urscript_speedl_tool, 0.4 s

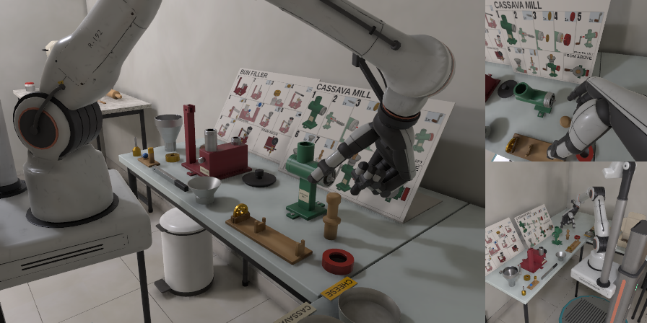R 198 307 709, -60 77 21, 73 43 53, 85, tips 22 -5 177, 22 142 178, 9 62 105, -14 57 94, -30 56 84. Base. Camera 435, 0 35 94, 100 0 0

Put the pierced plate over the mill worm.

speedl(in_tool([0.021, -0.081, 0.020, -0.18, 0.03, -0.13]), a=5)
rq_move(147)
set_thumb([0.001, 0.038, 0.000])
set_index([0.000, -0.039, 0.001])
set_middle([0.000, 0.000, 0.000])
set_ring([0.000, 0.000, 0.000])
set_little([0.000, 0.000, 0.000])
set_base([0.000, 0.000, 0.000])
